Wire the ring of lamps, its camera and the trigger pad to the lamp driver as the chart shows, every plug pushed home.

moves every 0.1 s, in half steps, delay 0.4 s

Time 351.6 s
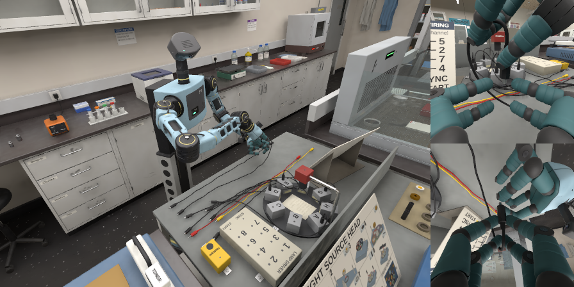C531 R557646495560575528472487595006t519489629i519511630m481504632r481495632e468609428 L555663493528501404404500472022t519519609i519481609m481481609r481519609e501660613

R491478437498512501500 L519498551530518490500
R491478425496514501500 L530498545535520490500
R491478423496514501500 L532500546539520489500
R489478424496514501500 L531498547539520489500
R487480424496514501500 L529500547539522489500
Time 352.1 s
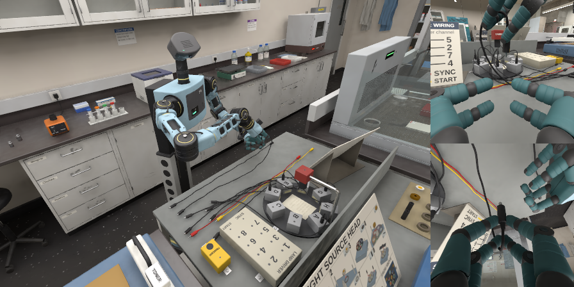C531 R556642493561575527473487596006t519489629i519511630m481504632r481495632e466607427 L552663507526505404403503474022t519519609i519481609m481481609r481519609e498656625

R489482424496514499500e464484487 L528500545539522489500
R491486423496514499500e465486489 L530502545539522489500
R491490423496514501500e467488490 L532504544539522489500
R490494421496514501500e468494492 L530506545539522489500
R488496422496514501500e470494493 L530508545539522489500
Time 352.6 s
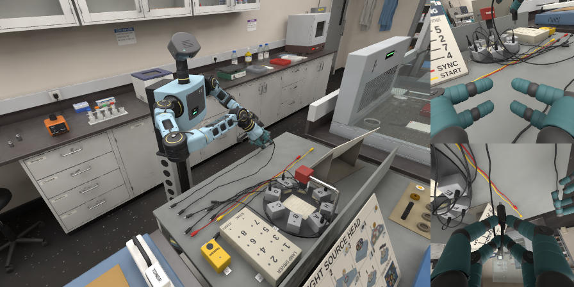C531 R555637475562576518484490598006t519489629i519511630m481504632r481495632e457604422 L559664517512531406402516493022t519519609i519481609m481481609r481519609e514642636

R488498422496514501500 L530508545538520487500
R488498422496514501500 L530510545539520489500
R490498421496516501500 L529510543539522489500
R490498421496516501500 L531508542539522489500
R490500421496514501500 L531508542539522489500
